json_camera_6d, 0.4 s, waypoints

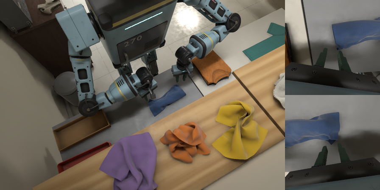R 39 10 1055, 14 50 85, -78 59 -22, 32. L 234 -96 1081, 9 53 84, -98 21 -2, 32. Base. Camera 1045, -6 -37 -93
{"right": {"position": [0.039, 0.010, 1.055], "rotation": [0.609, 0.633, -0.478, -0.780, 0.587, -0.216], "gripper": 0.032}, "left": {"position": [0.234, -0.096, 1.081], "rotation": [0.185, 0.823, -0.537, -0.978, 0.206, -0.021], "gripper": 0.032}, "base": [0.000, 0.000, 0.000]}

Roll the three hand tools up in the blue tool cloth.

{"right": {"position": [0.037, 0.010, 1.063], "rotation": [0.459, 0.710, -0.534, -0.875, 0.464, -0.136], "gripper": 0.032}, "left": {"position": [0.209, -0.084, 1.091], "rotation": [0.433, 0.724, -0.537, -0.888, 0.444, -0.119], "gripper": 0.032}, "base": [0.000, 0.000, 0.000]}
